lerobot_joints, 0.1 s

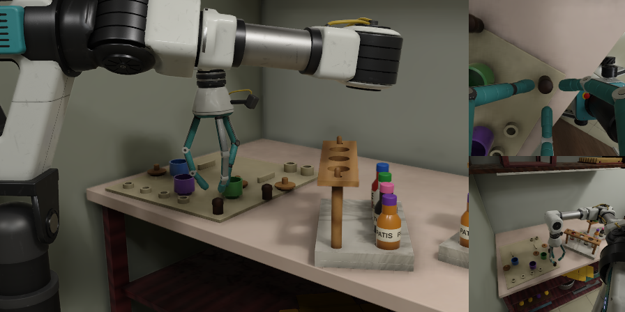R joints 58 75 -61 127 -97 96 83, 330 -289 72, -6 -3 -100, -84 54 3, 36, tips 0 -25 200, 21 12 200, -21 12 200. Torso joints 370. Base. Camera -901 -482 467, 96 12 -26, 12 -99 -3
{"j1.pos": 58.4, "j2.pos": 75.4, "j3.pos": -60.9, "j4.pos": 127.2, "j5.pos": -97.1, "j6.pos": 95.9, "j7.pos": 82.6, "grip.pos": 21, "thumb_x.pos": 0.0, "thumb_y.pos": -25.0, "thumb_z.pos": 199.7, "index_x.pos": 21.1, "index_y.pos": 12.2, "index_z.pos": 199.6, "middle_x.pos": -20.9, "middle_y.pos": 12.2, "middle_z.pos": 199.6, "t1.pos": 370.4, "forward.pos": 0.0, "left.pos": 0.0, "turn_left.pos": 0.0}

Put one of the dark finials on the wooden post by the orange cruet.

{"j1.pos": 58.1, "j2.pos": 75.4, "j3.pos": -61.0, "j4.pos": 127.2, "j5.pos": -97.5, "j6.pos": 95.6, "j7.pos": 82.5, "grip.pos": 21, "thumb_x.pos": 0.0, "thumb_y.pos": -25.0, "thumb_z.pos": 199.9, "index_x.pos": 21.4, "index_y.pos": 12.4, "index_z.pos": 199.6, "middle_x.pos": -21.2, "middle_y.pos": 12.2, "middle_z.pos": 199.5, "t1.pos": 370.4, "forward.pos": 0.0, "left.pos": 0.0, "turn_left.pos": 0.0}
